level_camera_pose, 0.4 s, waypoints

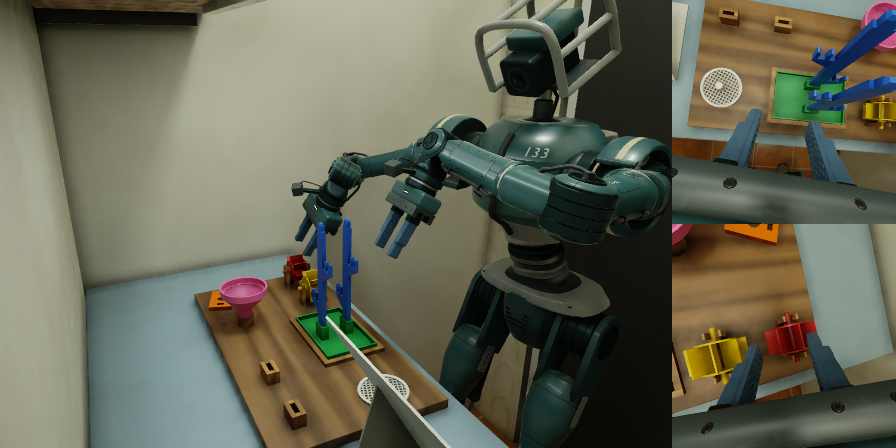R -78 443 1149, -47 87 14, -39 -35 85, 46. L 98 348 892, -47 87 -17, -33 0 94, 46. Base. Camera 588, 0 32 95, 100 0 0
R480611537453587514461465585046 L524587473453587483467500594046 B500500500

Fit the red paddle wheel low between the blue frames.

R481614539453586518460461583046 L520598451452587489476499597046
